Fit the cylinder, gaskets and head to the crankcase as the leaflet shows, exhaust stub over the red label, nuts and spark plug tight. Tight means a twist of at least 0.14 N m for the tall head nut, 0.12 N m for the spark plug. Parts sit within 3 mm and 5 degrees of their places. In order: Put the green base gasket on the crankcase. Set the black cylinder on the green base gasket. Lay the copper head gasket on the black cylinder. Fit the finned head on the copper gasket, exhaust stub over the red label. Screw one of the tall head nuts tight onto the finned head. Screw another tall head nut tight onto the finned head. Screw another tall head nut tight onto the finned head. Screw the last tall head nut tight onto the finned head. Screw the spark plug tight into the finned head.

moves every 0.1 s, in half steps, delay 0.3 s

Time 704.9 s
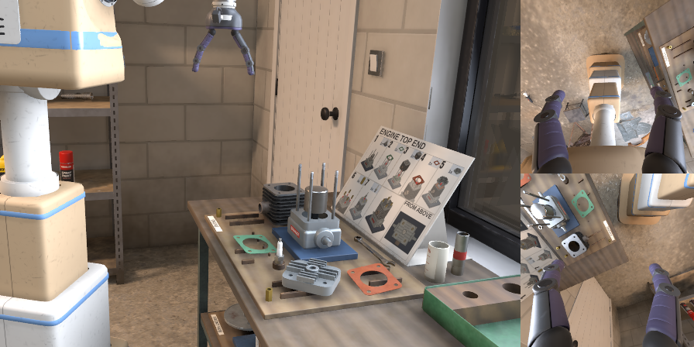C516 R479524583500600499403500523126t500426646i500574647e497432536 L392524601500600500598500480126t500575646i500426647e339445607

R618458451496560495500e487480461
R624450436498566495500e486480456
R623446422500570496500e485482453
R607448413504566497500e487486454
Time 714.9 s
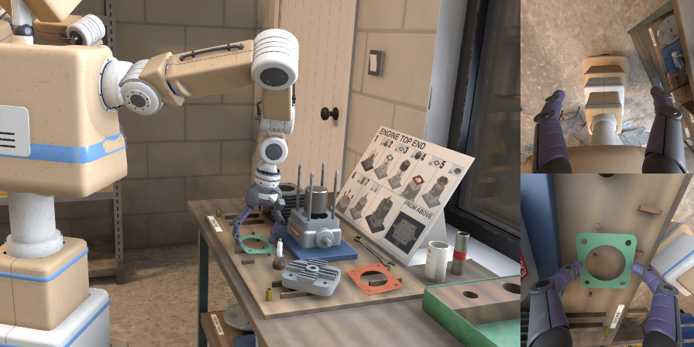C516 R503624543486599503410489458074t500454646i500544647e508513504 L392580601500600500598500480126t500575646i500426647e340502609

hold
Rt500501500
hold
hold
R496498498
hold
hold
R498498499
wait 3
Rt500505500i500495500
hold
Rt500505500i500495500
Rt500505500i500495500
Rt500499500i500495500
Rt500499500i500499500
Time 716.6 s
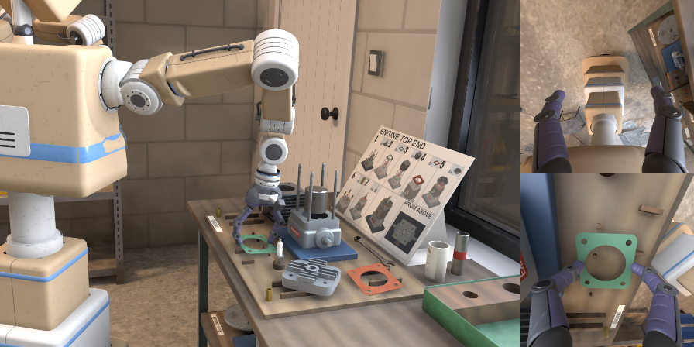C516 R503624543486599503410489458069t500458646i500543646e508513504 L392580601500600500598500480126t500575646i500426647e340502609

Rt500504500i500495500
Rt500507499i500491499
hold
hold
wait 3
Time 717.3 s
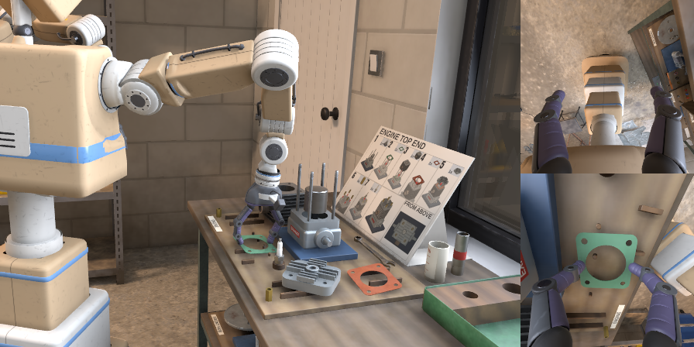C516 R503624543486599503410489458066t500458646i500541646e508513504 L392580601500600500598500480126t500575646i500426647e340502609

hold
R496494498
R496490498
R498486499
R498484499
R498480499
R498476499
R498472499
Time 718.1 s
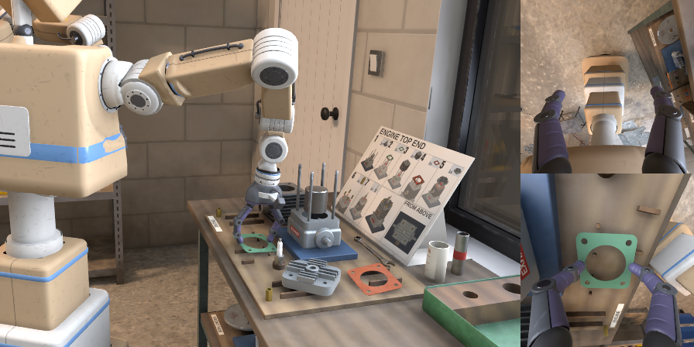C516 R503623543486599503410489458066t500458646i500541646e507512504 L392580601500600500598500480126t500575646i500426647e340502609

R496472498
R496480498
hold
hold
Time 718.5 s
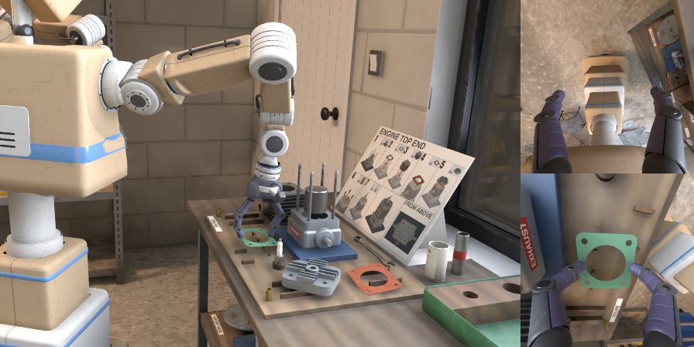C516 R503618543487599503410489458066t500458646i500541646e506509502 L392580601500600500598500480126t500575646i500426647e340502609

hold
R498474499
R498446499
R501416498
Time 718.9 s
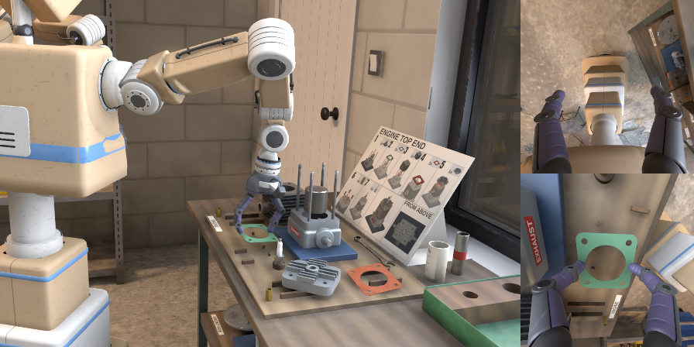C516 R503617543486599503410489458066t500458646i500541646e505508502 L392580601500600500598500480126t500575646i500426647e340502609

R503396499498502499500
R506380501497504496500
R511374501497506494500
R519378503497508494500
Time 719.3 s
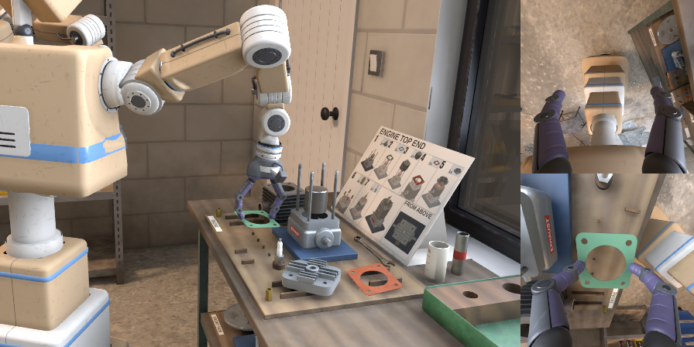C516 R504605543487599503410489458066t500458646i500541646e502502499 L392580601500600500598500480126t500575646i500426647e340502609

R529378505497510494500
R549388506497508494500
R569402508498508492500
R592426512498508492500
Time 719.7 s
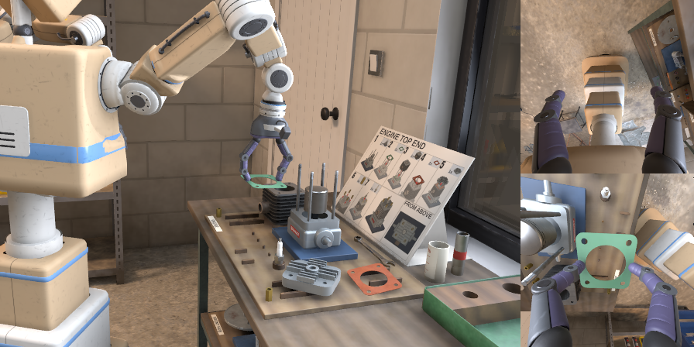C516 R507580543492600501407493463066t500458646i500541646e492490495 L392580601500600500598500480126t500575646i500426647e340502609

R606450515498508492500
R603496516498506495500
R589532513
R556550506
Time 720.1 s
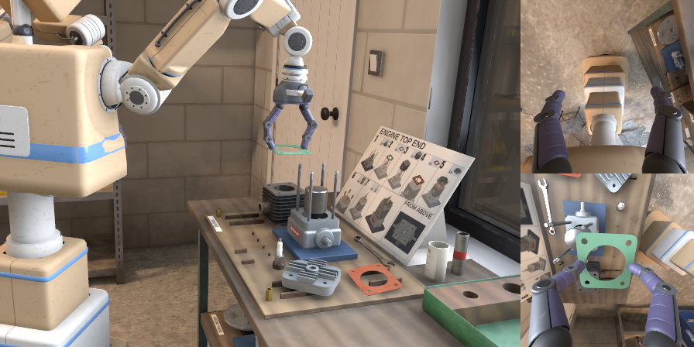C516 R523563545497600500405497468066t500458646i500541646e487480503 L392580601500600500598500480126t500575646i500426647e340502609

R522548501499500497500
R503530499
hold
hold
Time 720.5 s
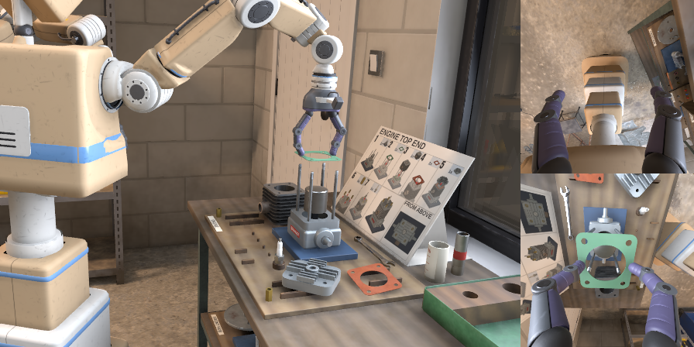C516 R539569548498600499405498470066t500458646i500541646e495484515 L392580601500600500598500480126t500575646i500426647e340502609

R496498498501500498500
hold
hold
hold
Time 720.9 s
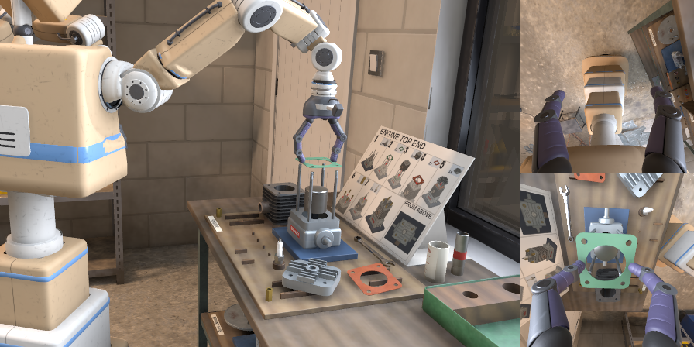C516 R539572548499600499405498470066t500458646i500541646e496486515 L392580601500600500598500480126t500575646i500426647e340502609

hold
R497498496
R497500496
R499504497
R498506499
R496506498
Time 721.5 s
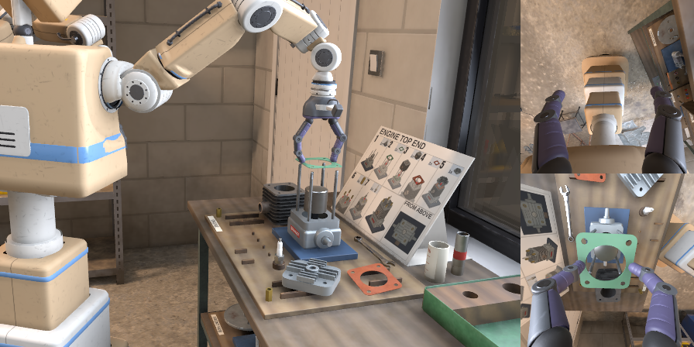C516 R539572548499600499405499470066t500458646i500541646e496486514 L392580601500600500598500480126t500575646i500426647e340502609

R496504498
R497504496
R497506496
R496506498
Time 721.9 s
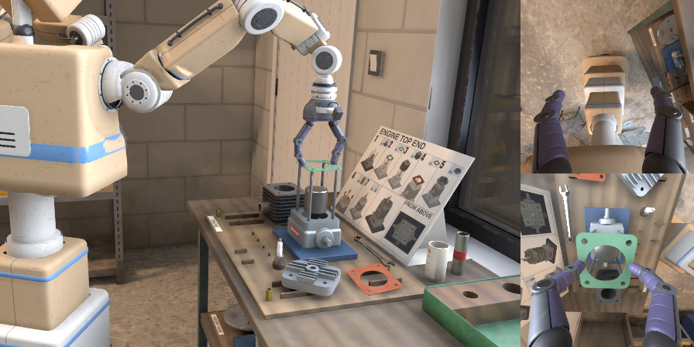C516 R539574548499600499405499470066t500458646i500541646e497487514 L392580601500600500598500480126t500575646i500426647e340502609

R496506498
hold
hold
hold
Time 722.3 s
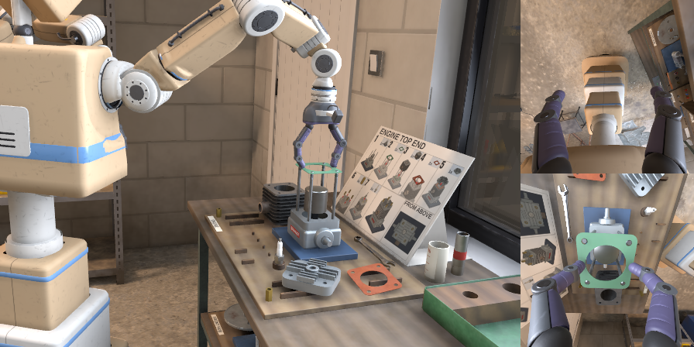C516 R539576548499600499405499470066t500458646i500541646e498488514 L392580601500600500598500480126t500575646i500426647e340502609

hold
R496508498
R496522498
R496534498
R499540497
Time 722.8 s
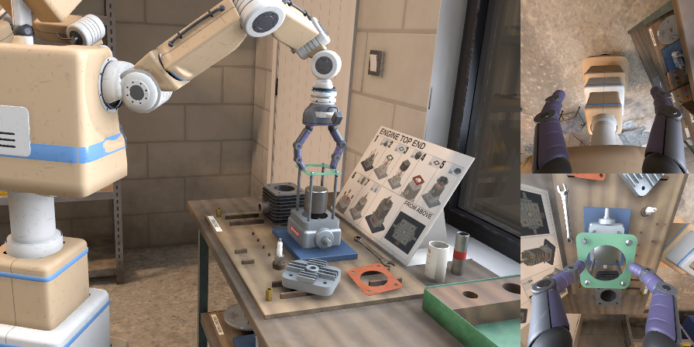C516 R539576548499600499405499470066t500458646i500541646e498488514 L392580601500600500598500480126t500575646i500426647e340502609

R496544498
R496544498
R496544498499500497500
R497546496
